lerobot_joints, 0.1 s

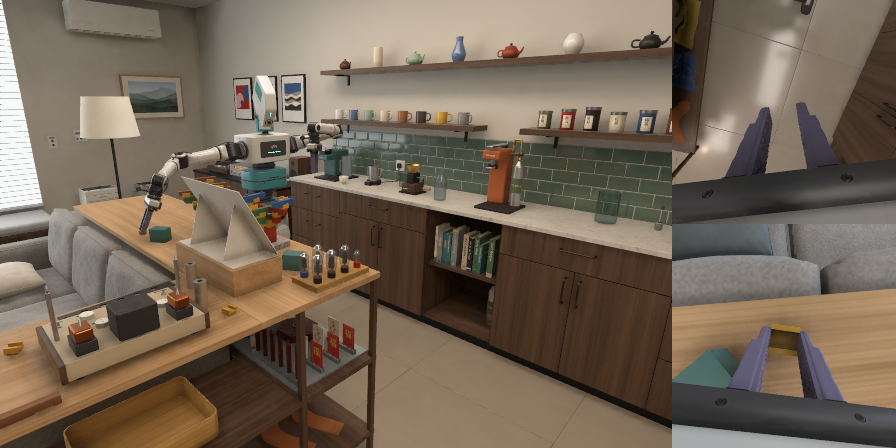R joints 109 105 -118 58 -111 69 68, 162 -867 42, -11 -38 -92, -96 29 -1, 33. L joints 111 38 -88 114 -69 97 -81, 370 130 239, 0 0 -100, -36 93 0, 32. Torso joints 408. Base. Camera 2192 -1718 661, -64 72 -28, 75 66 0
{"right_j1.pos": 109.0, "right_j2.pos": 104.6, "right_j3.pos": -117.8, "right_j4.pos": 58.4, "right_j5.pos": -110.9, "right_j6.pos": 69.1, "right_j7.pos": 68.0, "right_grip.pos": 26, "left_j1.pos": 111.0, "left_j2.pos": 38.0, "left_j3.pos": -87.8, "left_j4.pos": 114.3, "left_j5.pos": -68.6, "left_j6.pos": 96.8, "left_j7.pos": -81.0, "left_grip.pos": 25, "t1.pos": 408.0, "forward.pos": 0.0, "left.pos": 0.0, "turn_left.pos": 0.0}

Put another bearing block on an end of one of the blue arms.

{"right_j1.pos": 108.0, "right_j2.pos": 106.6, "right_j3.pos": -105.0, "right_j4.pos": 59.5, "right_j5.pos": -112.5, "right_j6.pos": 76.5, "right_j7.pos": 59.7, "right_grip.pos": 16, "left_j1.pos": 111.0, "left_j2.pos": 38.0, "left_j3.pos": -87.8, "left_j4.pos": 114.3, "left_j5.pos": -68.7, "left_j6.pos": 96.8, "left_j7.pos": -81.0, "left_grip.pos": 25, "t1.pos": 408.1, "forward.pos": 0.0, "left.pos": 0.0, "turn_left.pos": 0.0}
